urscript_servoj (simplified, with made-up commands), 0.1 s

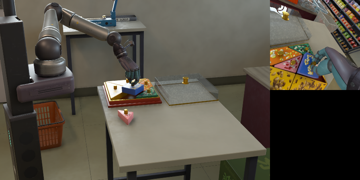R joints -68 73 -77 117 58 40 38, 469 -22 99, 0 2 -100, 34 -94 -2, 9, tips 16 37 124, 22 62 123, 4 60 121, -10 40 66, -21 39 60. Torso joints 752. Base. Camera -332 -1574 792, 43 82 -39, 88 -47 0
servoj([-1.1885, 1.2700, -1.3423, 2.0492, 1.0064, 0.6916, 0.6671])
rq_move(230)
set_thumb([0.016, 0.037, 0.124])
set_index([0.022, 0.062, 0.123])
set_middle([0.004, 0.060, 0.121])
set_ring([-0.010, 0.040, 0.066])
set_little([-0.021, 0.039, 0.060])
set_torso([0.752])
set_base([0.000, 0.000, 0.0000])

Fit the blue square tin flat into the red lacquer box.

servoj([-1.1856, 1.2716, -1.3421, 2.0441, 1.0028, 0.6994, 0.6715])
rq_move(255)
set_thumb([0.015, 0.049, 0.120])
set_index([0.021, 0.057, 0.122])
set_middle([0.004, 0.055, 0.118])
set_little([-0.021, 0.039, 0.059])
